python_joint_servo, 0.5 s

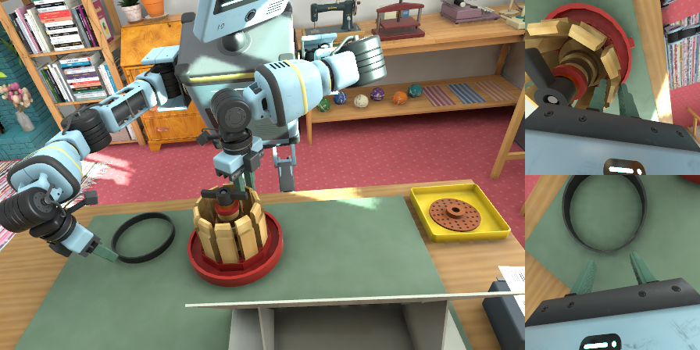R joints 118 28 -87 40 -77 106 -132, 622 -304 68, -30 20 -93, 55 83 0, 60. L joints 141 15 -103 86 -69 85 -57, 521 40 145, 0 0 -100, -83 56 0, 23. Torso joints 378. Base. Camera 1116 170 644, -79 -11 -60, -6 99 -12
right.servo_j([2.067, 0.488, -1.510, 0.705, -1.350, 1.850, -2.298])
right.gripper.move(0.060)
left.servo_j([2.454, 0.268, -1.802, 1.505, -1.198, 1.479, -0.990])
left.gripper.move(0.023)
torso.move(0.378)
base.move(0.000, 0.000, 0.000)

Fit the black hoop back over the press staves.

right.servo_j([2.070, 0.490, -1.510, 0.710, -1.350, 1.852, -2.295])
left.servo_j([2.496, 0.263, -1.807, 1.488, -1.159, 1.495, -1.006])
left.gripper.move(0.030)
torso.move(0.376)
